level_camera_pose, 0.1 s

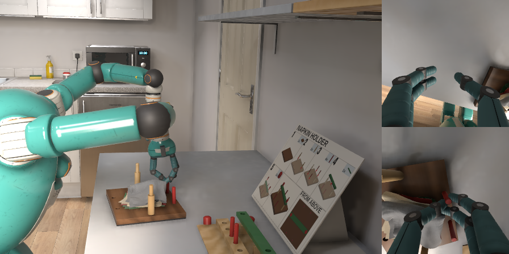R -69 489 1364, 13 99 10, 97 -15 17, 0, tips 0 -4 143, 12 14 148, -12 -4 141. L -137 415 1629, -1 100 0, 44 0 -90, 34, tips 0 26 146, 12 -25 147, -12 -25 146. Base. Camera 559, 1 22 98, 100 -3 0
R483622591513599510597485517000t500500500i500500500m500500500 L466604657499600500544500410034t500500500i500500500m500500500 B500500500

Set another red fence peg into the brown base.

R483624591513599509597486517000t500531477i500466481m500484489
